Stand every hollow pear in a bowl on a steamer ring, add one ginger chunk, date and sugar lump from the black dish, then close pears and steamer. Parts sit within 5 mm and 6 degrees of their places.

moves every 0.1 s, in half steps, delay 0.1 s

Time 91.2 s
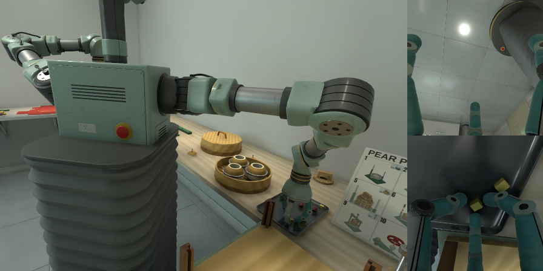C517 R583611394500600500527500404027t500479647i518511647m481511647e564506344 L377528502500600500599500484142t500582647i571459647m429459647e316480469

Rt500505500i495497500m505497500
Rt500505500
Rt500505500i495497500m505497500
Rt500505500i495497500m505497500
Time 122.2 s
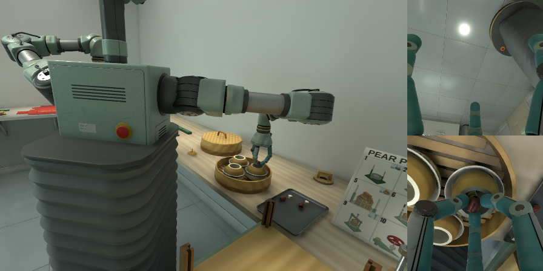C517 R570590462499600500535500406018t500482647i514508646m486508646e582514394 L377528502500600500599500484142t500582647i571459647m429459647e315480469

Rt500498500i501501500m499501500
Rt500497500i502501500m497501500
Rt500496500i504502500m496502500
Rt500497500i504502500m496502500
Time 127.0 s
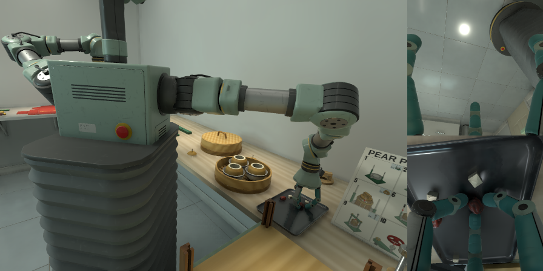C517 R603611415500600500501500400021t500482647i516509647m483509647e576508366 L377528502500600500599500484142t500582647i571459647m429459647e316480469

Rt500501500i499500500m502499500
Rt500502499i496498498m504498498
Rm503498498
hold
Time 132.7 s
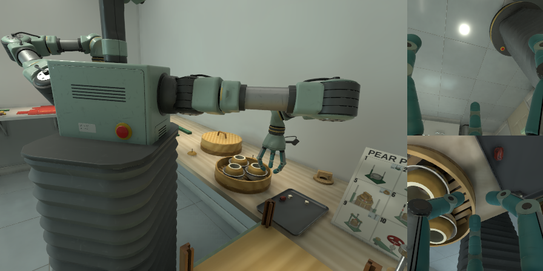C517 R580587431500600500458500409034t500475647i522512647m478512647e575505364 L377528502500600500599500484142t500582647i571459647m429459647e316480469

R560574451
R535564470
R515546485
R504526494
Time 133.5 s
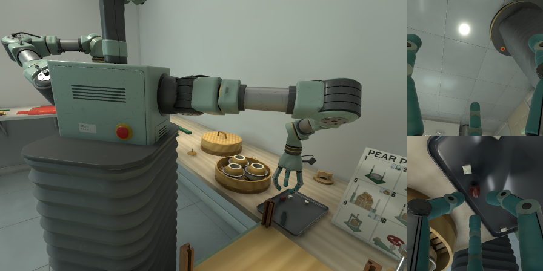C517 R589599424500600500458500409034t500475647i522512647m478512647e575506364 L377528502500600500599500484142t500582647i571459647m429459647e316480469

R498506500
R498516500
R498534498
R498546498
R498550498
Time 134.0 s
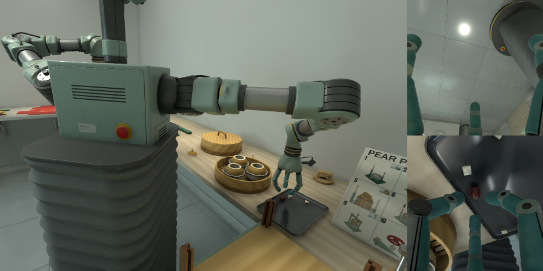C517 R589603425500600500458500409034t500475647i522512647m478512647e576507366 L377528502500600500599500484142t500582647i571459647m429459647e316480469

R496546498
R496536498
R496524498
hold
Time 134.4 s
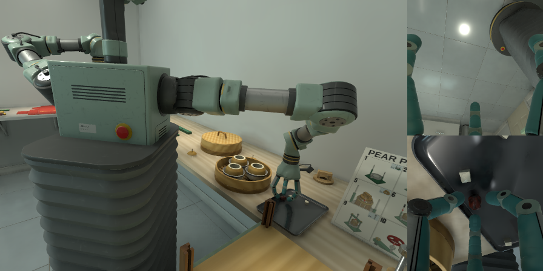C517 R588610425500600500458500409034t500475647i522512647m478512647e577508370 L377528502500600500599500484142t500582647i571459647m429459647e316480469

hold
hold
Rt500505500i495498500m504498500
Ri495497500m505497500
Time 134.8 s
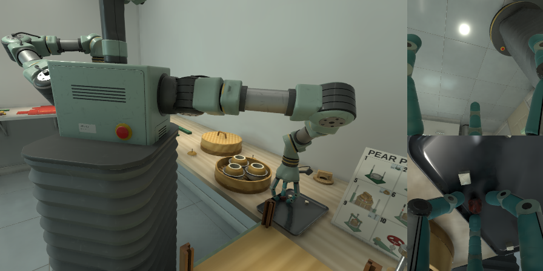C517 R588611425500600500458500409032t500476647i521512647m479512647e578508370 L377528502500600500599500484142t500582647i571459647m429459647e316480469

Rt500505500i495497500
Rt500505500i495497500m505497500
Rt500505500i495497500m505497500
Rt500505500i495497500m505497500
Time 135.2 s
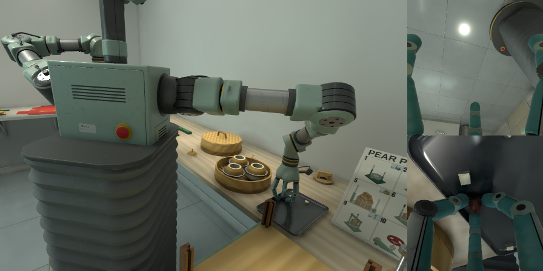C517 R588611425500600500458500409019t500483647i515509648m485509647e578508370 L377528502500600500599500484142t500582647i571459647m429459647e316480469

Rt500502499i497498498m503499498
Rt500502498i496498497m504498497
hold
Rm503498499
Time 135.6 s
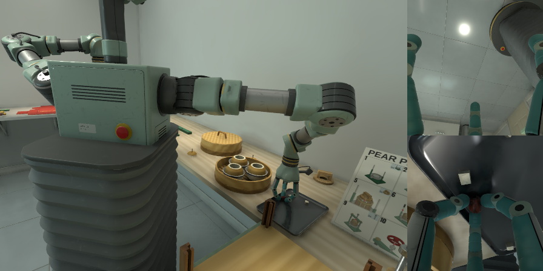C517 R588611425500600500458500409018t500483646i515508647m485508646e578508370 L377528502500600500599500484142t500582647i571459647m429459647e316480469

Ri497498499
hold
hold
R498486498
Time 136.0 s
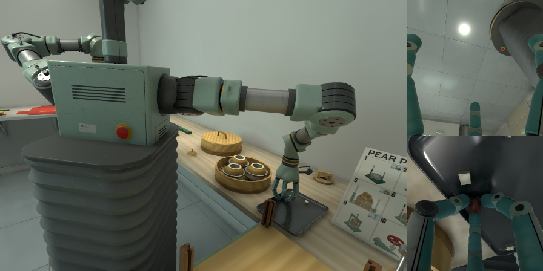C517 R588611425500600500458500409018t500483646i515508647m485508647e578508370 L377528502500600500599500484142t500582647i571459647m429459647e316480469

R498470498e495500484
R498442500
R494414506
R483388523
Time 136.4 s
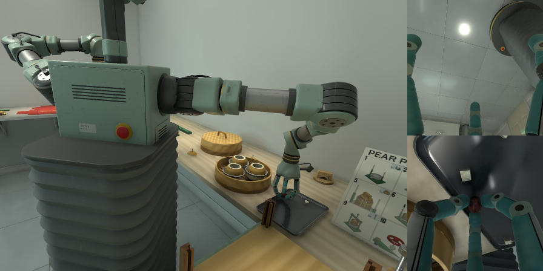C517 R588605425500600500458500409018t500483646i515508647m485508647e576507367 L377528502500600500599500484142t500582647i571459647m429459647e316480469

R472374543
R455382572500502500500
R442402595500504500500
R431436611
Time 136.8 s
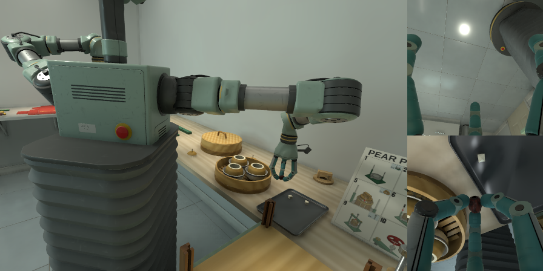C517 R583587434500600500457500410018t500483646i515508647m485508647e577505368 L377528502500600500599500484142t500582647i571459647m429459647e316480469

R427464617500504500500
R425484619500504502500
R425492621500506502500
R425494621
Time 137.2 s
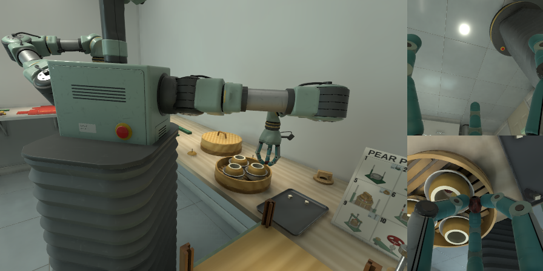C517 R572583453500600500455500411018t500483646i515508647m485508647e581510384 L377528502500600500599500484142t500582647i571459647m429459647e316480469

R425496621502506500500
R425500621e500532640
R427506617502506500500
R434522603
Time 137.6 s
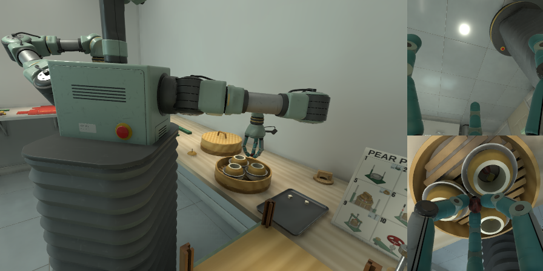C517 R560583472500600500453500412018t500483646i515508647m485508647e582515405 L377528502500600500599500484142t500582647i571459647m429459647e316480469

R448538582
R464542556500502500500
R479536531
R491522512
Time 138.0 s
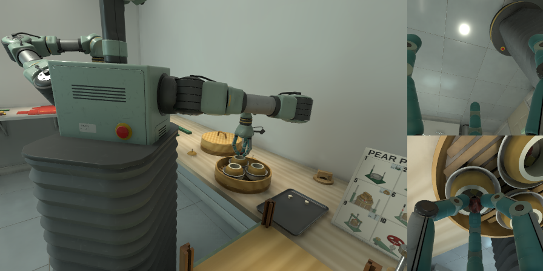C517 R554589483500600500451500413018t500483646i515508647m485508647e580519418 L377529502500600500599500484142t500582647i571459647m429459647e315480469

hold
hold
R498498498
hold
hold
